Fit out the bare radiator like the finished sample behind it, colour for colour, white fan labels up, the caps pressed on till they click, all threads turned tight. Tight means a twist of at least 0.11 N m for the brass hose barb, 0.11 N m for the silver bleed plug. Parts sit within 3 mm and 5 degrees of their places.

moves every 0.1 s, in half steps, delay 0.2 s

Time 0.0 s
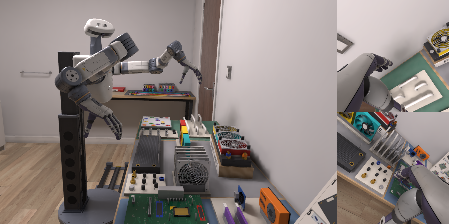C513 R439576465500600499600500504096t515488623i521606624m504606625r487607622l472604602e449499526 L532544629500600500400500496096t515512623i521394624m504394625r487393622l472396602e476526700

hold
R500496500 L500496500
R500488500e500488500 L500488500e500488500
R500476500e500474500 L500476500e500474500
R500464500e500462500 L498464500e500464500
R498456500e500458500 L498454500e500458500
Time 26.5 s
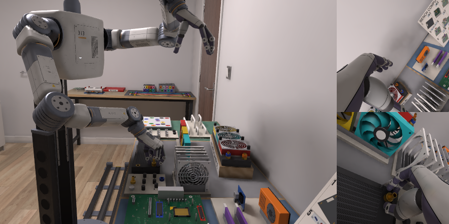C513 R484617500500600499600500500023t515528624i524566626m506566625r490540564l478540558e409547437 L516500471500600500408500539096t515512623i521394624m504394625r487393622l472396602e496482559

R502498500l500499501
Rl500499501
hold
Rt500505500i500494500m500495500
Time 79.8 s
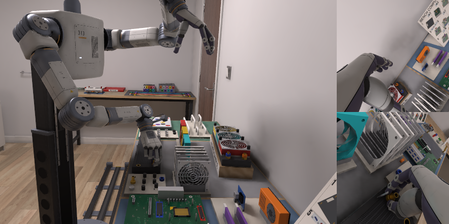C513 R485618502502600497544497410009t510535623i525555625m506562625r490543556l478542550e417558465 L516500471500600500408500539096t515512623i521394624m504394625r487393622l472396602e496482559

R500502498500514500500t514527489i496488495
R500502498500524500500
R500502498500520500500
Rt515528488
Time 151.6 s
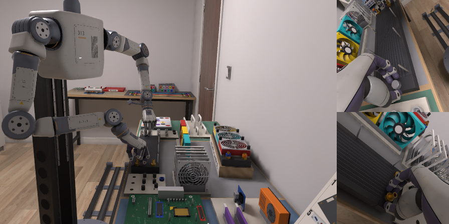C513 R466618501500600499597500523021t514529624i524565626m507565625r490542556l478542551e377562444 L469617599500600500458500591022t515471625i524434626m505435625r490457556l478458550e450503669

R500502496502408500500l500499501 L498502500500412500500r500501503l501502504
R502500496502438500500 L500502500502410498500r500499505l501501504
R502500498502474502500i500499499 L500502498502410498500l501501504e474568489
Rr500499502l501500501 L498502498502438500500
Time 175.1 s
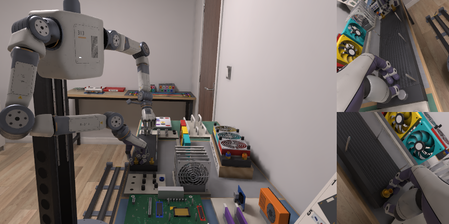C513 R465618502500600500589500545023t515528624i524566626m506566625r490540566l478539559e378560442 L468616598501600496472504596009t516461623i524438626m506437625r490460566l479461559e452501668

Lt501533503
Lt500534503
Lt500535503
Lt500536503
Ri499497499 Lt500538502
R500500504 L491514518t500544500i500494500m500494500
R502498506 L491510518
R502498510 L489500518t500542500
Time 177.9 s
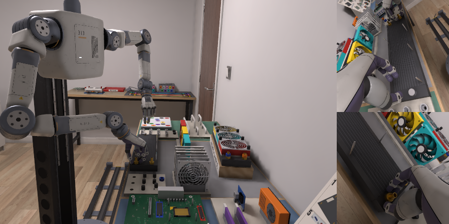C513 R464617505502600501589498546018t515530624i523562626m506563626r490540566l478539559e376561443 L467599602501600497472503596028t515475624i524432626m506432625r490460566l479461559e454481668

R500504500t500504500m500500499 L500500500
Rt501505500i500499499
Rt501506500
R500504500500502500500t501507500
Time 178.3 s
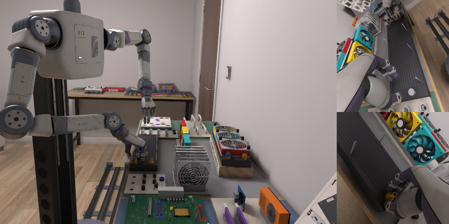C513 R464617505503600501589497545016t514532625i524562626m507563625r490540566l478539559e376561443 L467599602501600497473503596028t515475624i524432626m506432625r490460566l479461559e454481668

R500506500500514500500t501508499
R500506502500526500500t501509499
R500506502500534500500t502511497i499495499m500497499
R500506502500536498500t505521493i498490497m499492497r500500498l501500498
R502506502500536498500t507530486i497484494m499487494r500500497
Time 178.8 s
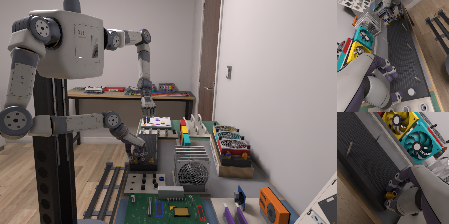C513 R464617505503600501594497534014t512534626i524563626m507563625r490540566l478539559e372564449 L467598602501600497473503596028t515475624i524432626m506432625r490460566l479461559e454481668

R502506502500536500500t508531486i497484494m499486494r500500497l501500497
R502504500500534500500t510531486i497484494m499486494r500500497
R502504500500534500500r500500497l501500498
R502504500500536500500t513530486r500500497l500500498
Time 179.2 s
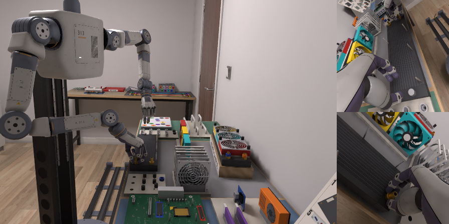C513 R464617505503600500600497509009t509537624i524560625m506562624r490540563l479539556e367569460 L467598602501600497472503596028t515475624i524432626m506432625r490460566l479461559e454481668

R502504498500534500500r500500497l500500498
R502504498498522500500
Rt515530486r500501498l500501498
hold
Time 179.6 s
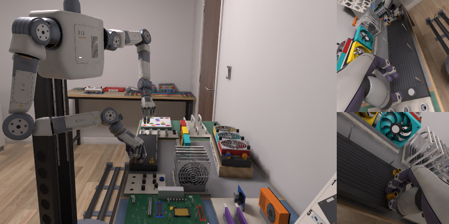C513 R464618506503600500599497486008t508538624i525559625m505562625r490540559l479539554e364571470 L467599602501600497472503596028t515475624i524432626m506432625r490460566l479461559e454481668

Rt516530487i496485494m501486494r500501498l500501498
Rt513523491i497488496m501489496 L502500500500498500500
R502502498t504508498i499496499m500496499r500500501l500500501 L502500500500490500500
Rt500499500i500501500m499501500 L502500498500482500500
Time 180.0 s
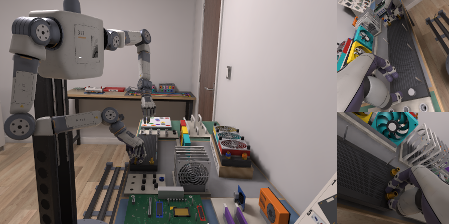C513 R464617506503600499599497485008t508538624i525560625m506562625r490541557l478541552e364571470 L467599602501600497472503596028t515475624i524432626m506432625r490460566l479461559e454481668

Rt500497500i500503500m499503500 L500500498502476502500
R502502498t500496500i500505500m499505500 L500500500502472502500
R502486500t504483500i501513500m500514500r500500502l501499502 L500500500502470500500
R500458500t507482500i498511500m501510500r500499504l501498503e506498492 L500500500502470500500
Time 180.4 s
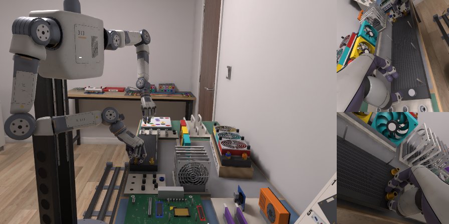C513 R464617505503600499599497485013t508535624i526562625m505564625r490541558l478541553e365571470 L467598602500600497459502591028t515475624i524432626m506432625r490460566l479461559e453481668

R500436500t506489500i498506500m502503500l501498503 L500502500502470502500
R500432500t503498500i498500500r500499503l500499503 L500502500502470502500
R500446502t501502500 L498500500502476500500
Rr500500502 L500500502502488500500
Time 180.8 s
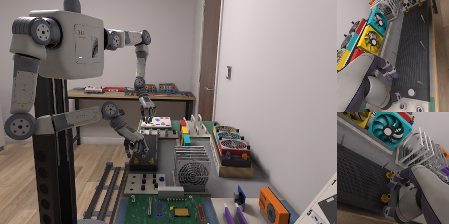C513 R464608505503600499599497484039t514519624i524573626m506573625r491540562l479538556e366571469 L467599602500600499440501580028t515475624i524432626m506432625r490460566l479461559e453482668

R500494500l500500501 L500500500
Rr499500502l500500501
hold
Rr500501501l500501501
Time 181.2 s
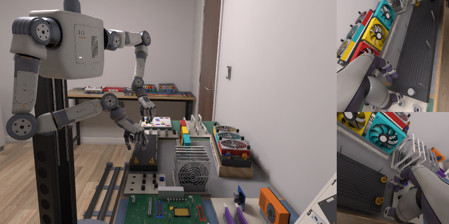C513 R464603505503600499599497484036t515521624i524572626m506572625r490539565l478538558e367571469 L467599602500600500433500574028t515475624i524432626m506432625r490460566l479461559e453483668

Rr500501501
R502502502
hold
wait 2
Re509496478
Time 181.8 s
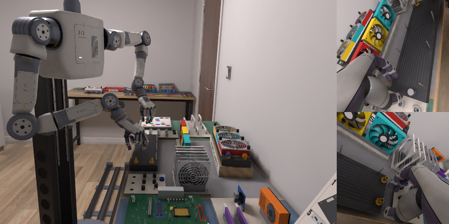C513 R464603506503600499599497484036t515521624i524572626m506572625r490540566l478539559e367571470 L467599602500600500433500575028t515475624i524432626m506432625r490460566l479461559e453483668

R500498500e528488443
Re545480422
R502500500502500500500e551474422
Re553468428
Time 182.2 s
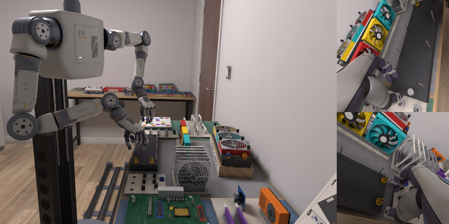C513 R464603506503600498599496484036t515521624i524572626m506572625r490540566l478539559e373569460 L467599602500600500433500575028t515475624i524432626m506432625r490460566l479461559e453483668

Re555464434
R500500500500500500500e557462440
Re560460445
Re560456451
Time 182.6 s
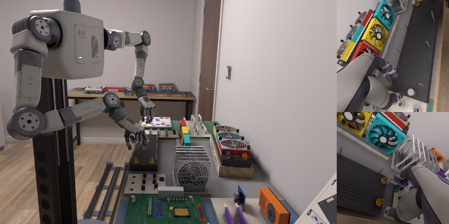C513 R464603506504600499599496484036t515521624i524572626m506572625r490540566l478539559e384562446 L467599602500600500433500575028t515475624i524432626m506432625r490460566l479461559e453483668

Re562454455
Re561452463
Re563450469
Re563446473
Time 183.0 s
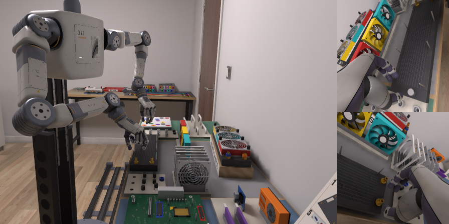C513 R464603506504600499599496484036t515521624i524572626m506572625r490540566l478539559e397552436 L467599602500600500433500575028t515475624i524432626m506432625r490460566l479461559e453483668

Re555454482
hold
hold
hold
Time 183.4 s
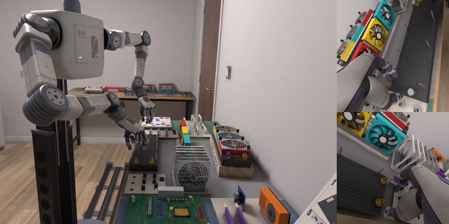C513 R464603506504600499599496484036t515521624i524572626m506572625r490540566l478539559e408543432 L467599602500600500433500575028t515475624i524432626m506432625r490460566l479461559e453483668

R511504488500514500500
R525508475500530500500e507508514
R533510471502538502500
R535510471502538502500
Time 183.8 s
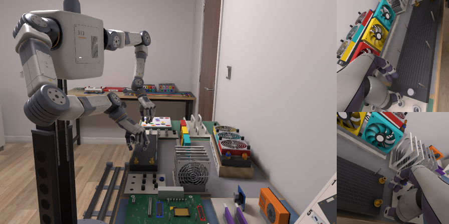C513 R467604503503600499596497474036t515521624i524572626m506572625r490540566l478539559e408544434 L467598602500600500433500575028t515475624i524432626m506432625r490460566l479461559e453483668

R531510469500538500500
R529510471500538500500
R531510469500538500500e513510521
R533510471500538500500e517508521
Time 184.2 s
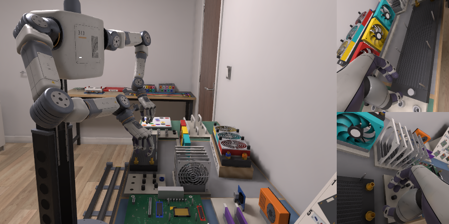C513 R474606497502600499585498448036t515521624i524572626m506572625r490540566l478539559e409547438 L467599602500600500433500575028t515475624i524432626m506432625r490460566l479461559e453483668

R533510469500538500500
R531510471500536502500
R531510469500536502500
R531508471502538500500
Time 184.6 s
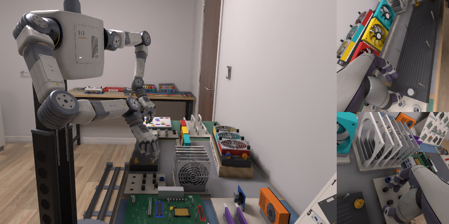C513 R480608490501600499568499426036t515521624i524572626m506572625r490540566l478539559e413550443 L467599602500600500433500575028t515475624i524432626m506432625r490460566l479461559e453483668

R531508471502538500500
R533510469500538500500
R533512471500536500500e525500529
R531514471500536500500e527496527
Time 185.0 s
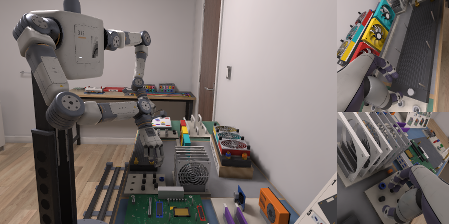C513 R487610484501600500544500410036t515521624i524572626m506572625r490540566l478539559e416551449 L467599602500600500433500575028t515475624i524432626m506432625r490460566l479461559e453483668

R527518473500532500500
R519524481500524502500
R510518492500512500500
hold
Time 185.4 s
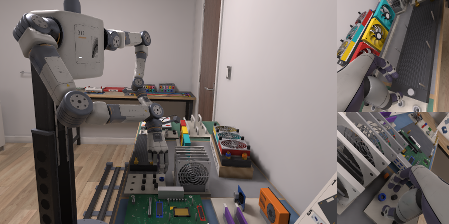C513 R493614478499600500522500403036t515521624i524572626m506572625r490540566l478539559e421551455 L467599602500600500433500575028t515475624i524432626m506432625r490460566l479461559e453483668

hold
hold
R498514496t500504500i500495500m500496500
R498528496
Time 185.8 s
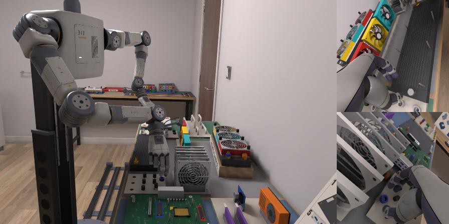C513 R493615478500600500521500402036t515521624i524572626m506572625r490540566l478539559e421551456 L467599602500600500433500575028t515475624i524432626m506432625r490460566l479461559e453483668

R498534498t500504500i500494500m500496500
R500532500t500504500i500494500m500496500
R500520498i500494500m500496500
R500508500t500504500i500494500m500496500
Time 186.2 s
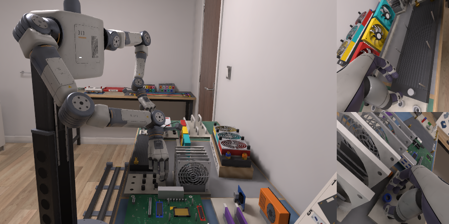C513 R493622477500600500521500402025t515526624i524565626m506567625r490540566l478539559e420553458 L467599602500600500433500575028t515475624i524432626m506432625r490460566l479461559e453483668

Rt500504500i500494500m500496500
Rt500504500i500494499m500496500
Rt500504500i500493499m500496500
Rt500499500i500498499m500496500
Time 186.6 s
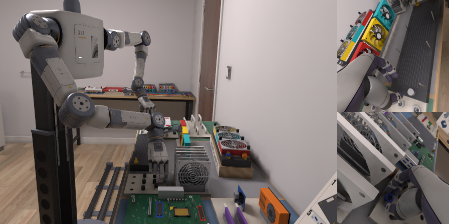C513 R493622477500600500521500402016t515529624i524559626m506562625r490540566l478539559e420553458 L467599602500600500433500575028t515475624i524432626m506432625r490460566l479461559e453483668

Rm500495500
Rm500495500
Ri499499500m500495500
R498498502t501506499i499497499m500499499
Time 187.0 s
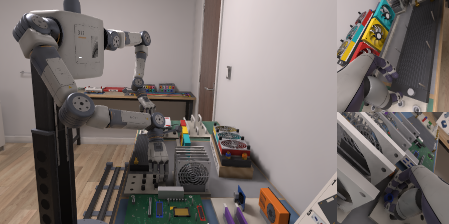C513 R493622477500600500521500402014t514529624i524558625m506557625r490540566l478539559e420553458 L467599602500600500433500575028t515475624i524432626m506432625r490460566l479461559e453483668

R494478506500496502500t501512497i499495498m500498498r500500497l501500498
R487458513500488500500t501515496i499494498m500497497
R475456525500476500500t501510497i499495498m500497498r500500497l501501497
R462468538500466500500i499494498m499496498r500500497e478496465
